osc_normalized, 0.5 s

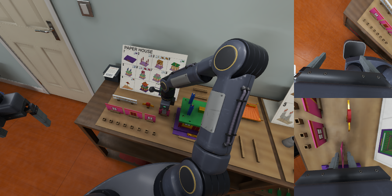R 439 -249 70, -1 0 -100, 84 -54 -1, 25. L 324 278 362, 0 0 -100, 0 -100 0, 110. Base. Camera 45 -22 727, 60 -18 -78, -29 -96 0

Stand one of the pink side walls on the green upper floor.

[0.000, 0.002, -0.025, -0.001, 0.005, -0.001, 0.99, 0.000, 0.000, 0.000, 0.000, 0.000, 0.000, -1.00, 0.000, 0.000, 0.000]
